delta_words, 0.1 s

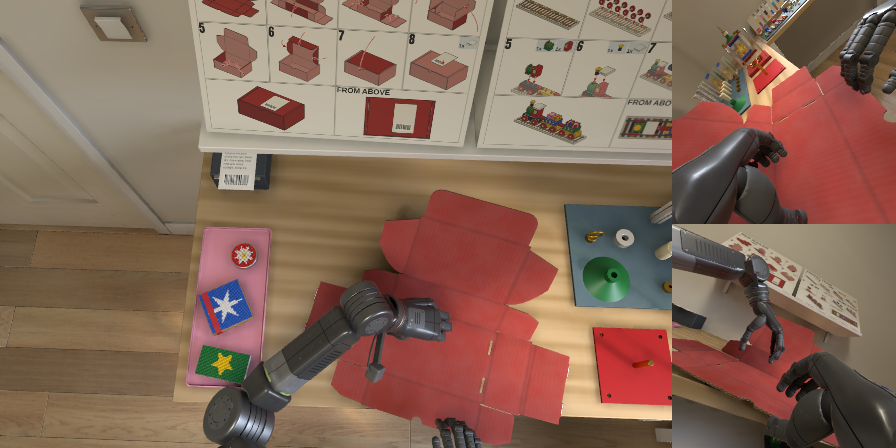R 192 1132 -27, -13 67 73, 18 -71 68, 32, tips 15 23 124, 21 70 126, 4 71 125, -13 71 122, -27 73 109. L 149 1104 161, 0 100 4, -100 0 5, 69, tips 15 -5 124, 21 -89 125, 4 -89 125, -12 -90 121, -27 -89 109. Base. Camera 1163, -1 94 33, 100 1 0

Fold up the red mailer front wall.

R right 0 open 1t500499500i500500500m500500500r500499500l500500500 L right 2 down 1 near 1 tipaway 0 open 1t500500500i500500500m500500500r500500500l499497499 B500500500
